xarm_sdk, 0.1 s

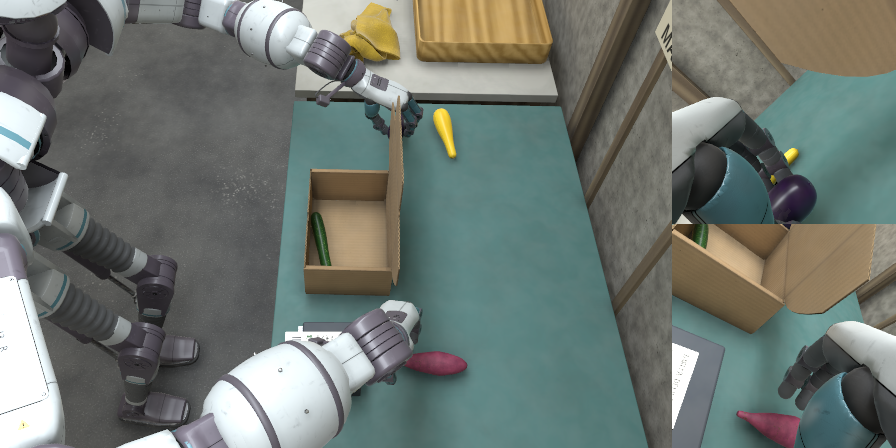R 686 -298 114, 16 -11 -98, 32 95 -5, 66, tips 21 15 153, 30 102 154, 5 101 155. L 704 302 71, 26 6 -96, -95 21 -24, 33, tips 22 -30 153, 30 -85 154, 6 -82 154. Base. Camera 587 -774 1168, -1 58 -81, 100 3 0
right.set_servo_cartesian([685.7, -298.0, 114.1, -176.9, 10.9, 161.9])
right.set_gripper_position(471)
right.move_thumb(21.4, 14.9, 152.9)
right.move_index(30.1, 101.6, 154.4)
right.move_middle(5.4, 101.0, 154.6)
left.set_servo_cartesian([703.8, 301.7, 70.8, -165.8, 6.3, -100.7])
left.set_gripper_position(237)
left.move_thumb(21.8, -29.9, 152.8)
left.move_index(29.9, -85.1, 154.1)
left.move_middle(5.8, -81.8, 154.4)
base.move(0.0, 0.0, 0.0)

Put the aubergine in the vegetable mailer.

right.set_servo_cartesian([722.6, -294.7, 105.0, -177.1, 19.9, 170.8])
right.set_gripper_position(473)
right.move_thumb(21.5, 14.8, 152.9)
right.move_index(30.0, 101.1, 154.4)
right.move_middle(5.5, 100.7, 154.6)
left.set_servo_cartesian([653.5, 291.5, 95.6, -164.9, 5.9, -108.3])
left.set_gripper_position(130)
left.move_thumb(22.4, -43.2, 150.0)
left.move_index(29.8, -77.0, 152.3)
left.move_middle(6.0, -76.1, 152.6)
